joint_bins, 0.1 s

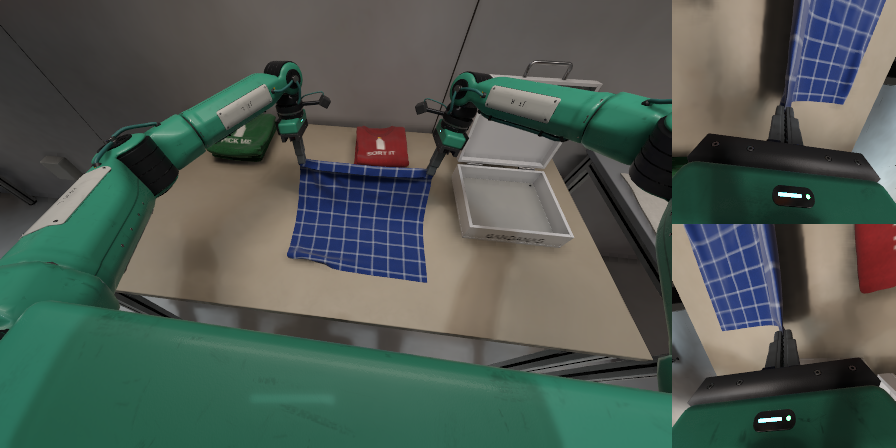R joints 92 25 -109 62 -64 80 -57, 700 -177 956, -24 17 -96, 97 0 -24, 2. L joints 72 26 -69 63 -95 99 -54, 697 190 954, -24 -17 -96, -97 -1 24, 2. Torso joints 690. Base. Head 8 55. Camera 129 10 1470, 56 8 -82, 14 -99 0

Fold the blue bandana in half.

124 121 128 113 128 131 120 0 129 121 127 113 126 126 120 0 128 128 128 128 128 128
